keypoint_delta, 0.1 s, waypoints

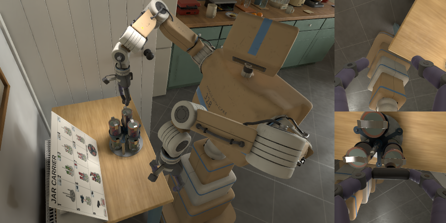R -131 667 743, 0 100 0, -46 0 89, 50, tips 0 -33 145, 0 33 146. L 63 669 349, 0 100 0, -80 0 60, 63, tips 0 40 146, 0 -40 147. Base. Camera 955, 7 70 71, 99 -10 0

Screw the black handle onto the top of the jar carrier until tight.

R506518460493500513507500487t500521493i500467489 L500500498504500498496500502t500500500i500500500 B500500500
